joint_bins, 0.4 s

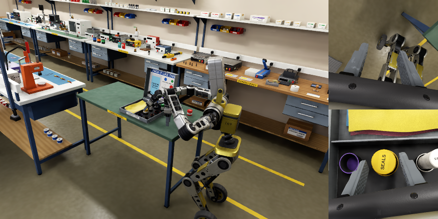R joints 89 12 -96 53 66 -60 51, 696 -99 67, 58 -2 -82, -3 -100 0, 53. L joints 145 79 -109 120 118 -115 61, 291 339 251, 0 0 -100, 26 -97 0, 51. Torso joints 318. Base. Camera -231 1607 1019, 36 -82 -44, -90 -42 5

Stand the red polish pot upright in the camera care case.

142 150 127 176 130 112 145 131 127 129 128 129 127 129 128 117 129 128 128 128
